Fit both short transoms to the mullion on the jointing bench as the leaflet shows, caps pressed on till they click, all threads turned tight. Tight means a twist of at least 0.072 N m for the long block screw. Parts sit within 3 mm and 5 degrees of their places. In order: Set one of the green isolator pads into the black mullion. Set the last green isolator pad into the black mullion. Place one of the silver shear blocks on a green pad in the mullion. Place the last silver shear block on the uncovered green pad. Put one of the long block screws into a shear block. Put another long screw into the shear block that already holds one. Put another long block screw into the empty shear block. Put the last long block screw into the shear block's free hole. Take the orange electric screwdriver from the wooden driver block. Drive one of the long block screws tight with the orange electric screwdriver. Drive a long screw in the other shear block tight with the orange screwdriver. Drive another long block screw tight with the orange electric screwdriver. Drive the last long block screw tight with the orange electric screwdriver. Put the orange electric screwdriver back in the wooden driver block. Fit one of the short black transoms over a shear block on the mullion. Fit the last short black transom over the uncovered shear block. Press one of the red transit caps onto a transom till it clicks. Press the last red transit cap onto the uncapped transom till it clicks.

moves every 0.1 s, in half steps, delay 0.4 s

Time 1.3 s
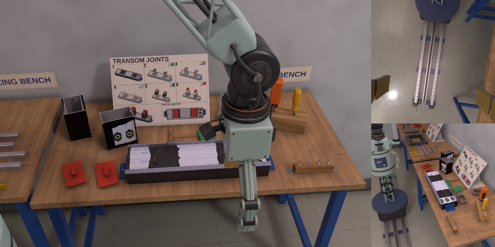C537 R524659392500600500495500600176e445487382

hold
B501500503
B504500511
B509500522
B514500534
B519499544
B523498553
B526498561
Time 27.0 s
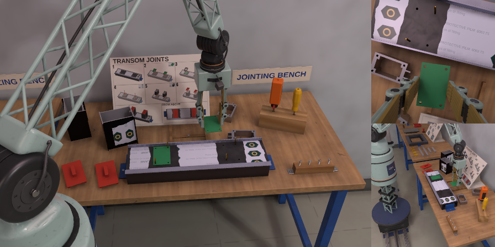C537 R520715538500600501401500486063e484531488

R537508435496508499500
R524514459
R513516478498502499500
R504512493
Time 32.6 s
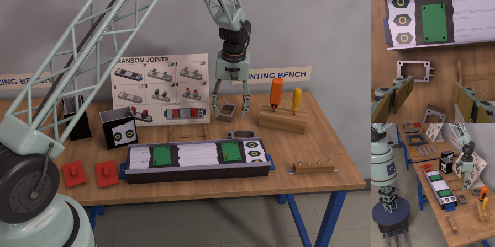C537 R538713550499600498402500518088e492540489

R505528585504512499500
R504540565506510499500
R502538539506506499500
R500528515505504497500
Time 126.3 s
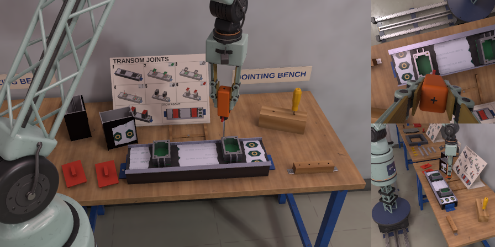C537 R529679517500600500405500532041e479504460

R500516498
hold
hold
hold
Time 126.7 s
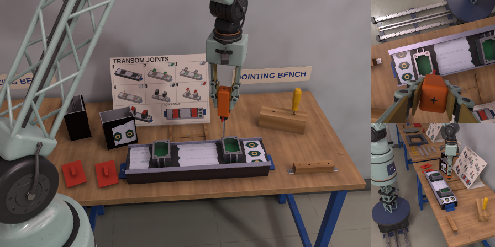C537 R529679517500600500405500532041e479504460

hold
hold
hold
R500514500
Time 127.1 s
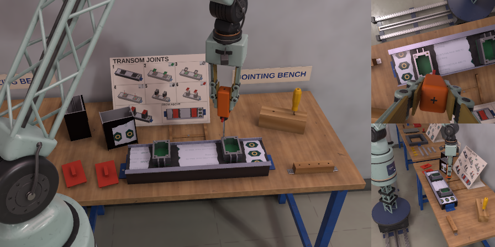C537 R529679517500600500405500532041e479504460

hold
hold
hold
hold
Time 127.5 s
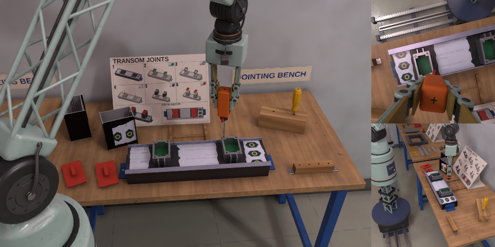C537 R529680517500600500405500532041e479504460

hold
hold
hold
R500512498
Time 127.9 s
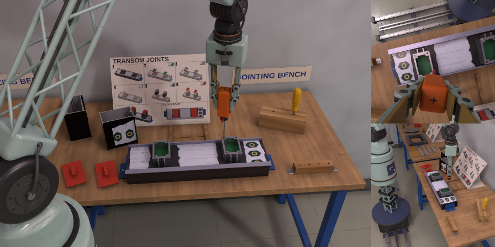C537 R529680517500600501405500531041e479504460

hold
hold
hold
hold
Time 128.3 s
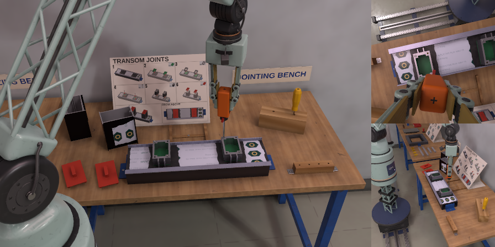C537 R529680517500600500405500530041e479504460

R500500498
R500486498
R500466498
R502446501
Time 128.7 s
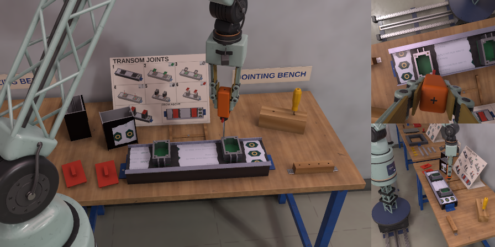C537 R529680517500600500405500530041e479504460

R521442519
R541456539
R558502555
R565508560
